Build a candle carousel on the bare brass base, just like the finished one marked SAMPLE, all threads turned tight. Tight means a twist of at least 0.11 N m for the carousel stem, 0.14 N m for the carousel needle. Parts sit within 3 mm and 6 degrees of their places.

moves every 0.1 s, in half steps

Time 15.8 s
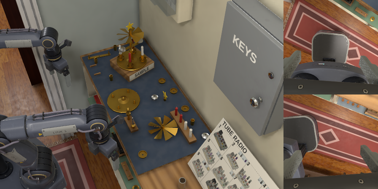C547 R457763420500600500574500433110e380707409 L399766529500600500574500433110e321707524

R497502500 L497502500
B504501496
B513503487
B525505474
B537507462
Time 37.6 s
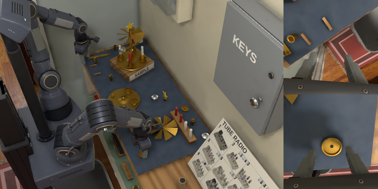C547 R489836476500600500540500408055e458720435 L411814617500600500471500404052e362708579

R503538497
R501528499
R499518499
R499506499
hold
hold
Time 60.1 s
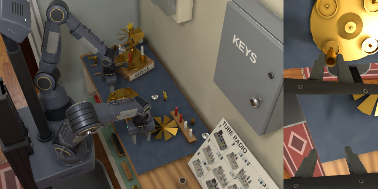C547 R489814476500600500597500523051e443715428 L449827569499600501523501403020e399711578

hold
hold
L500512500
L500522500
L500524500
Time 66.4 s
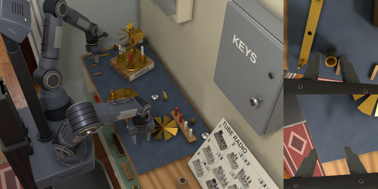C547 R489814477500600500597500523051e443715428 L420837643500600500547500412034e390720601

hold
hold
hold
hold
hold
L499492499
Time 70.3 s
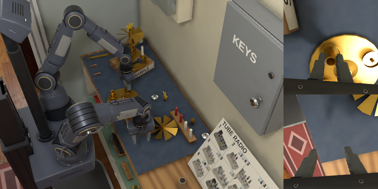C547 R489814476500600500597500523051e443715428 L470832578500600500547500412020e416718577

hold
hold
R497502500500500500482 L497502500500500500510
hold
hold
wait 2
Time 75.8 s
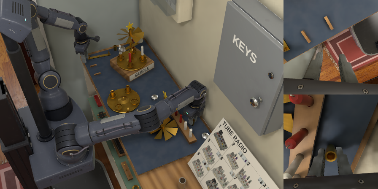C547 R553837521500600500573500569020e496767469 L411814617500600500480500402030e362708578

R499500499
R499484499
R499464499500500500490
R497444500
R496428499
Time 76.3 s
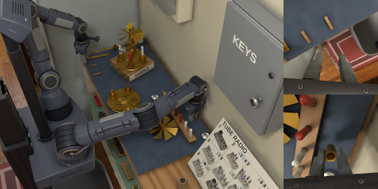C547 R553828521500600500573500569020e495764469 L411814617500600500480500402030e362708578

R494422500
R487420504
R468434513e486464497
R447456524
R427476532
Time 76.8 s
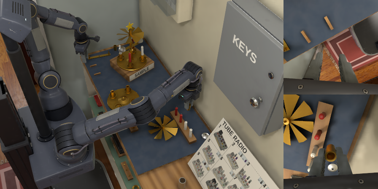C547 R545811525500600500573500569019e491754468 L411814617500600500480500402030e362708579

R413490541
R405504544
R405514544500500500500
R410518541e490482504
R409522543e492488509
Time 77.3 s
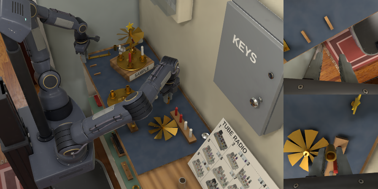C547 R522812536501600499573500569019e487745467 L411814617500600500480500402030e362708579

R409524543
R409524543
R410524541
R410526541
R414526540
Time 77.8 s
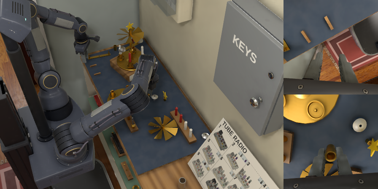C547 R495820550501600499573500569019e484742474 L411814617500600500480500402030e362708579

R421524535
R433524529e494504533
R445524525
R459522516
R475520509
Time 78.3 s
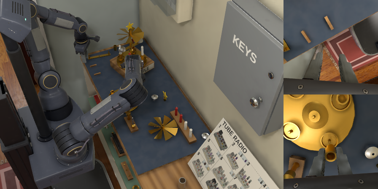C547 R480826557500600499573500568019e483743482 L411814617500600500480500402030e362708579

R487512504
hold
hold
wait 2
R499510496
R499520496501500501500
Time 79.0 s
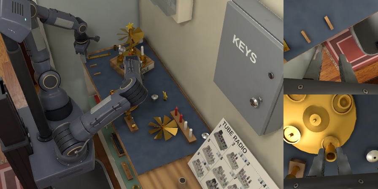C547 R479828557500600499573500569019e483744484 L411814617500600500480500402030e362708579

R499524496
R500522497503500500500
R500518497
R500516497500500500500
hold
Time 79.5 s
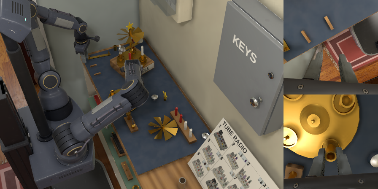C547 R479832557500600501573500569019e484746484 L411814617500600500480500402030e362708579

R499504499
hold
hold
R499502499500500500510 L499502499500500500504
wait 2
L500500497
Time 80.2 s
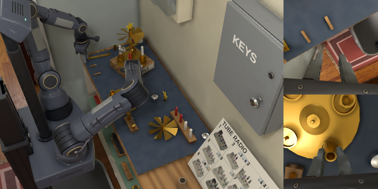C547 R479833557500600500573500568029e484746484 L411814617500600500480500402033e362708579

hold
hold
R500492497 L501500504
R500474497 L509498514500498500500
R500464497 L519502529500494500500
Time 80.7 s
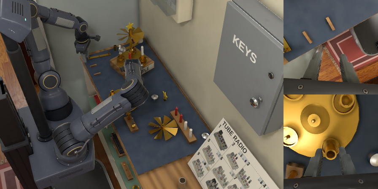C547 R479830557500600500573500569029e483745484 L412813618500600500480500402034e364708579

R497466497500504500500 L531508546500492500500
R500472489500508500500 L542514563500492500500
R502480472500510500500e499484469 L551518577500490500500
R506484450500512500500 L555522581501488499500
R509484431500516500500 L555524581501488499500
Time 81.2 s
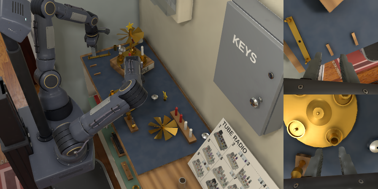C547 R479824553500600500577500564029e482740477 L422817634499600499488499401034e382712590

R508482414500522500500 L557526585501488499500
R510484404500524500500 L555526584503488500500
R512484398500524500500 L555528581503488500500
R512484395500524500500 L552528578501490499500
R511484397499524501500e457466414 L548526571501490499500
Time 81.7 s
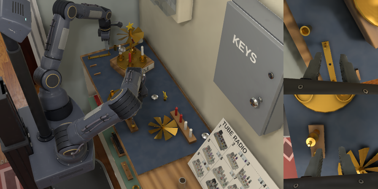C547 R483818525501600501590499544029e475729453 L440825660499600499500499400034e401727605

R512486398499526501500e450468419 L539526560501490499500
R512488398499526501500e439466428 L532524545501494499500
R511486397500524500500e430466435 L520522531
R512488395499524499500 L512518520501498499500
R512490401497524500500
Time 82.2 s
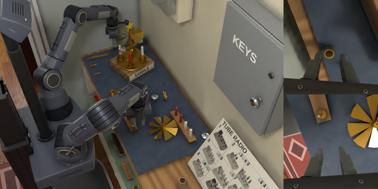C547 R487814497501600501598499521029e457720434 L447831672500600499506499400034e409739613

R510494409499522501500 L500502500
R508498419500520500500
R507502435500514500500
R505508455
R504510473500502500500
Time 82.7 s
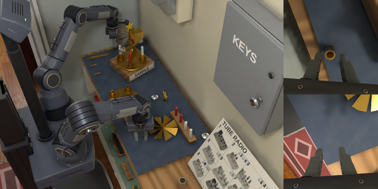C547 R489813477500600500600500507029e443714429 L448831672500600500506500400034e409740613

R500506489
hold
hold
hold
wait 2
R500504500
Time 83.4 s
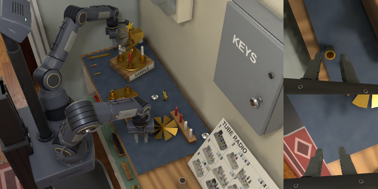C547 R489814476500600500600500506029e443714429 L448831672500600500506500400034e409739613

hold
hold
hold
L500516500
L500528500501500501500
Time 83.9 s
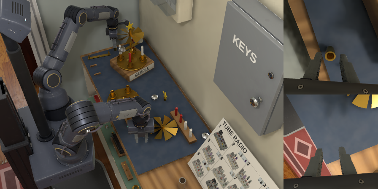C547 R489814476500600500600500506029e443714429 L448833672500600500506500400034e409740613

L499530501
L499524499
L499514499
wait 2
L499500499500500500478
hold
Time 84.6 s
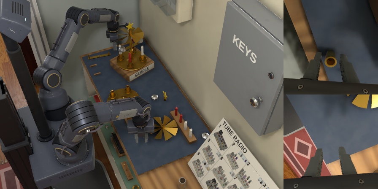C547 R489814476500600500600500506029e443714429 L448837672499600500506500400034e411742614

hold
hold
hold
hold
L499498499
L499484499
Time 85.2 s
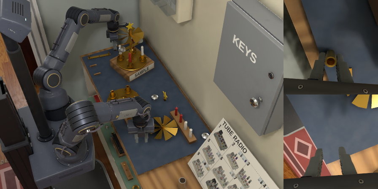C547 R489814476500600500600500506029e443714429 L448837672499600500506500400020e411742614

L499466499
L497452497
L496446490
L487452471
L476466450
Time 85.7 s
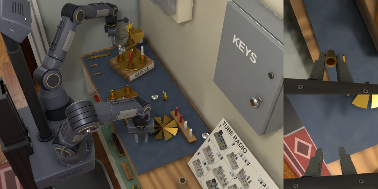C547 R489814476500600500600500506029e443714429 L446824668500600500506500400020e407735610

L468478427
L463488412
L463496403
L466500403
L474500397
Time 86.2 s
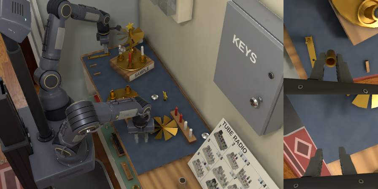C547 R489814476500600500600500506029e443714429 L437822643500600501506501400020e396719597

L487500396
L500502397
L508502397
L517500399
L521500401
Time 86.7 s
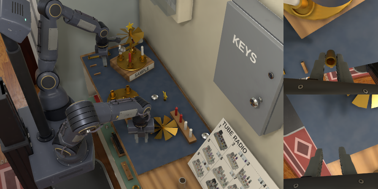C547 R489814476500600500600500506029e443714429 L438822615500600501506501400020e389712587

L524502398
L526502398
L529500398e509490470
L529500400
L529502403
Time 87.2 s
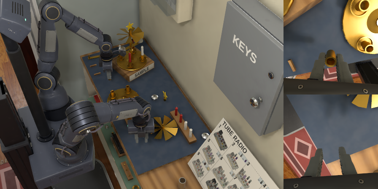C547 R489814476500600500600500506029e443714429 L446822587499600501506501400020e391709580

L529502403
L529502400
L531504399
L529506409
L528508413
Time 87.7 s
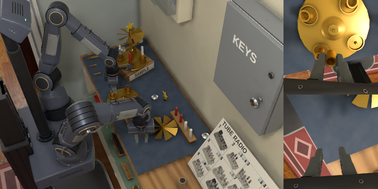C547 R489814476500600500600500506029e443714429 L455822561499600501506501400020e400709571

L523512427
L517514442
L512518459
L507520473
L501514487500500500500
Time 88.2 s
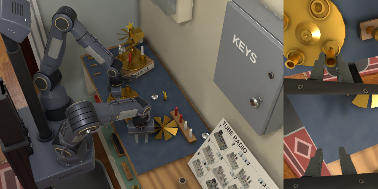C547 R489814476500600501600500506029e443714429 L459827548499600500506500400020e409711563

L500506497
hold
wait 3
L496500501
hold
hold
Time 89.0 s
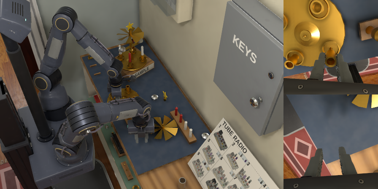C547 R489814476500600501600500506029e443714429 L459827548499600501506501400020e409711563

L499502501
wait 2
L499510501
L499520501
L499524501
L499524499
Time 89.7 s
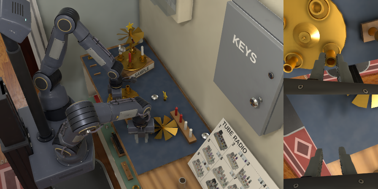C547 R489814476500600501600500506029e443714429 L459830548499600501506501400020e412712563

L497520500
L499516501
L497508500499500499500
L497504500
hold
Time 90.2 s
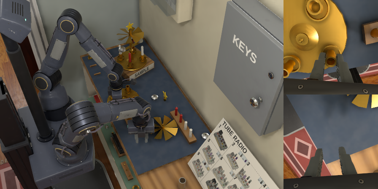C547 R489814476500600501600500506029e443714429 L459833548500600500506500400020e414713562

hold
L497504500500500500517
hold
hold
hold
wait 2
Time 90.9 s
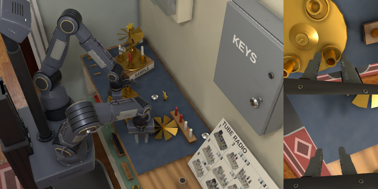C547 R489814476500600501600500506029e443714429 L459833548500600500506500400037e414713562

L499490501
L499472501
L500460497500492500500
L503460494500480500500
L508464486500466500500
